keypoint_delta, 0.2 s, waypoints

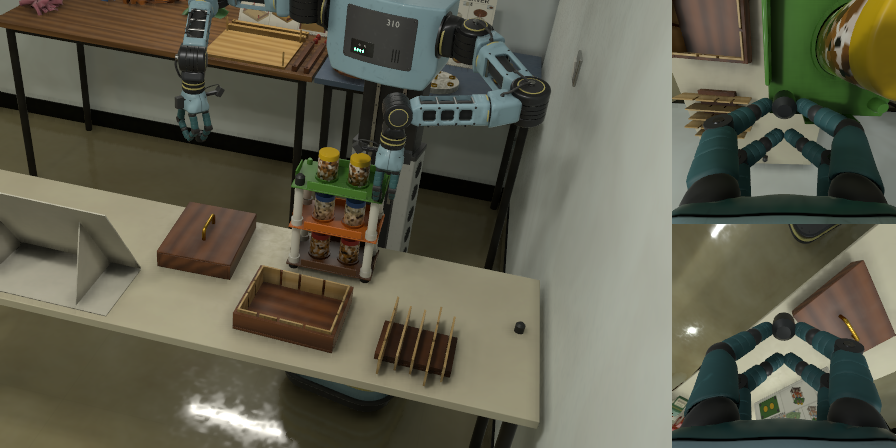R -300 1004 1845, 0 100 0, 63 0 -78, 19, tips 19 -18 131, 19 18 131, -19 7 127, -19 -7 127. L 206 969 1565, 0 100 1, 19 0 98, 22, tips 19 20 131, 19 -19 131, -19 -8 128, -19 8 127. Base. Camera 1247, 5 56 82, 100 -9 0

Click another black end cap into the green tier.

R554479476512500490488500509t500509497i500486495m500498499r500502499 L500491500502499514497499486t500508500i500492500m500487502r500513502 B500500500
